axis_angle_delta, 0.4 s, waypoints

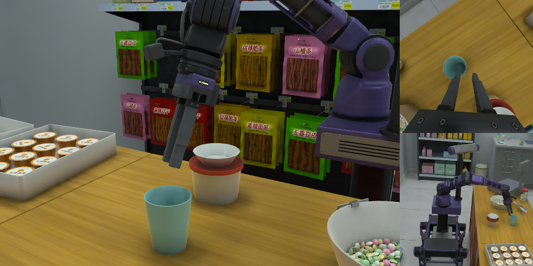R 212 606 133, 13 34 -93, 77 -62 -12, 28. Camera -136 1118 361, 48 -83 -29, -87 -50 0

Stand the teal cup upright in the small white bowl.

position: 0.8 2.6 -6.5; rotation: 0.47 -0.04 0.88 0.9
